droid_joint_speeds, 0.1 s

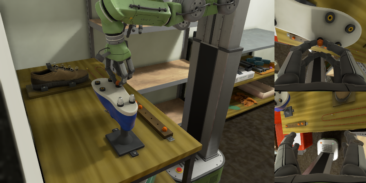R joints 15 -33 28 139 144 151 -149, 344 -163 268, 37 32 -87, 0 -94 -34, 126, tips 18 -74 147, 18 74 147, -18 74 147, -18 -74 147. L joints 2 15 57 26 133 136 -122, 564 197 193, -15 -7 -99, 35 -94 1, 11, tips 19 13 146, 18 -14 146, -18 -7 143, -18 4 143. Torso joints 829. Base. Camera 872 878 538, -43 -77 -47, -88 47 2

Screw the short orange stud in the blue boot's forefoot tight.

[0.00, 0.04, -0.09, 0.05, 0.00, 0.00, 0.00, 0.00, 0.000, 0.000, 0.000, 0.000, 0.000, 0.000, 0.000, 0.000, 0.000, 0.000, 0.000, 0.000, -0.05, -0.05, 0.27, -0.34, 0.01, -0.25, -0.83, 1.00, 0.000, 0.000, 0.000, 0.000, 0.000, 0.000, 0.000, 0.000, 0.000, 0.000, 0.000, 0.000, 0.005, 0.000, 0.000, 0.00]
